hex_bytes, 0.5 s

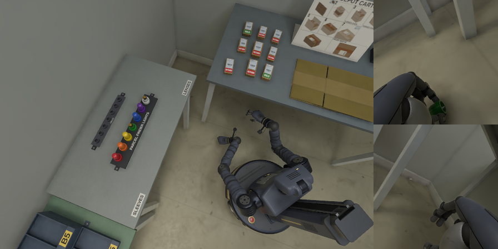R 513 1409 571, -22 93 31, -55 -38 75, 37, tips 15 21 124, 23 73 125, 7 73 125, -9 40 66, -21 39 59. L 335 1754 480, 0 98 18, 99 3 -13, 9, tips 14 -30 124, 15 -64 125, 6 -45 63, -10 -43 57, -22 -42 51. Base. Camera 1777, 0 94 34, 100 0 0

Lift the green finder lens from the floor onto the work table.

8008008008008008009CF800800800800800800800800800800800800800800800800800800800800800C6B7E499485F7D366686B80080181A80180E81A7FD80D80F800800800
